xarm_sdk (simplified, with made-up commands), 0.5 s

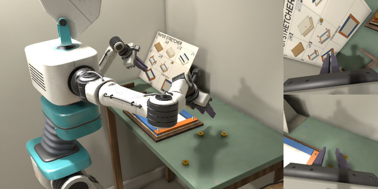R 521 -327 85, 64 11 -76, 16 -99 0, 42. L 575 214 122, 68 10 -72, -55 -57 -61, 6. Base. Camera -365 -1206 771, 49 76 -43, 82 -56 -7
right.set_servo_cartesian([521.2, -327.4, 85.3, -179.6, -40.2, 8.9])
right.set_gripper_position(277)
left.set_servo_cartesian([575.4, 213.7, 121.6, -140.0, -19.6, -59.6])
left.set_gripper_position(40)
base.move(0.0, 0.0, 0.0)

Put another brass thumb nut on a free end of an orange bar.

right.set_servo_cartesian([524.2, -414.3, 63.5, -180.0, -40.2, 5.8])
left.set_servo_cartesian([575.5, 213.8, 121.6, -140.0, -19.5, -59.6])
left.set_gripper_position(53)
base.move(-0.2, 0.0, 0.0)
